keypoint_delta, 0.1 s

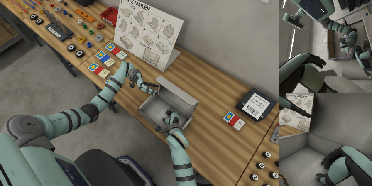R 69 810 289, -42 82 40, 58 -9 81, 23, tips 13 21 104, 18 57 105, 3 57 105. L 19 668 371, 93 18 -33, 14 65 74, 81, tips 13 11 103, 18 -84 105, 3 -84 105. Base. Camera 1678, -7 88 47, 100 8 0

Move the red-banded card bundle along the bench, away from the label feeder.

R502511502494501490504502503t500500500i500500500m496514505 L471502518500499499500499499t499498500i500500500m500500500 B500500500
